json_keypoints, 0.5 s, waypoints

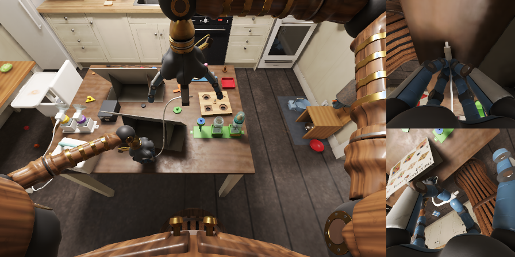R 500 27 519, 0 -1 -100, -100 -6 0, 6, tips 0 -13 163, 116 0 177, 0 12 163, -116 0 177. L 485 246 26, 2 -19 -98, 66 74 -13, 1, tips 0 10 183, 14 -2 182, 0 -11 184, -11 0 184. Base. Head 0 57. Camera 107 2 938, 54 0 -84, 0 -100 0
{"right": {"points": [499.2, 28.4, 638.8, 512.5, 27.9, 518.8, 487.0, 26.5, 518.7], "thumb": [0.0, -12.9, 163.4], "index": [115.9, -0.2, 177.2], "middle": [0.1, 12.2, 163.2], "ring": [-116.0, 0.1, 176.5]}, "left": {"points": [483.1, 268.5, 144.1, 492.3, 253.7, 24.9, 478.4, 238.1, 27.7], "thumb": [0.0, 9.5, 182.9], "index": [13.6, -2.0, 182.2], "middle": [0.0, -11.2, 184.0], "ring": [-11.4, 0.3, 183.8]}, "base": [0.0, 0.0, 0.000], "head": [0.001, 0.999]}

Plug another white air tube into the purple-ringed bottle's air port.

{"right": {"points": [499.0, 28.4, 638.7, 509.6, 27.9, 518.8, 489.6, 26.8, 518.7], "thumb": [0.0, -8.4, 160.1], "index": [116.7, -0.2, 176.7], "middle": [0.0, 5.7, 158.7], "ring": [-115.9, 0.1, 176.6]}, "left": {"points": [483.1, 268.5, 144.2, 491.9, 253.3, 25.0, 478.8, 238.5, 27.6], "thumb": [0.0, -9.8, 172.3], "index": [-15.3, -0.2, 169.3], "middle": [0.1, 14.6, 168.4], "ring": [12.5, -0.4, 167.3]}, "base": [0.0, 0.2, 0.000], "head": [-0.002, 0.999]}
